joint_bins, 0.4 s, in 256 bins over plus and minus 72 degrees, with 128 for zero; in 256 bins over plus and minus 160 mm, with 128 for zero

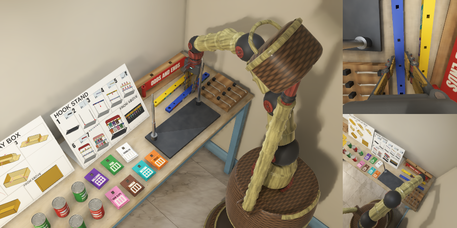R joints 3 24 28 78 7 52 66, 660 -2 25, -3 9 -100, 95 30 0, 27. Torso joints 59. Base. Camera -422 840 1481, 52 -35 -78, -54 -84 1

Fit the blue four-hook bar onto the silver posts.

127 123 125 129 127 136 130 0 128 128 128 128
